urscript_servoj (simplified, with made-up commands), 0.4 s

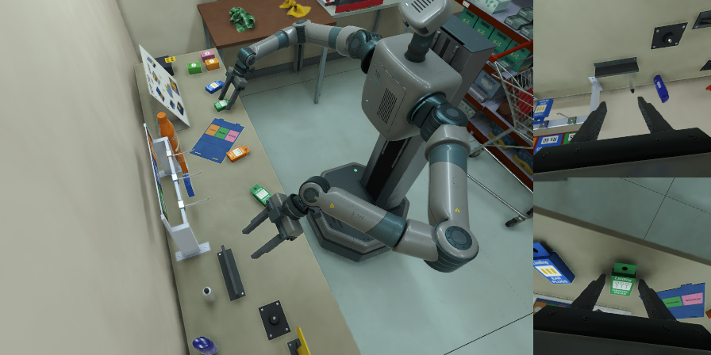R joints 23 70 -27 103 64 -58 15, 624 -523 21, 54 8 -84, -16 99 0, 76. L joints 92 57 -88 108 55 -66 59, 755 340 227, 71 1 -71, -1 100 0, 72. Torso joints 606. Base. Camera 839 711 1093, -19 -55 -81, -94 34 0
right: servoj([0.3936, 1.2298, -0.4792, 1.7998, 1.1120, -1.0193, 0.2548])
right: rq_move(104)
left: servoj([1.6114, 0.9904, -1.5425, 1.8799, 0.9593, -1.1545, 1.0216])
left: rq_move(111)
set_torso([0.606])
set_base([0.000, 0.000, 0.0000])

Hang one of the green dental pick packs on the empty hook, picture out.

right: servoj([0.3959, 1.2300, -0.4793, 1.7982, 1.1163, -1.0223, 0.2527])
right: rq_move(164)
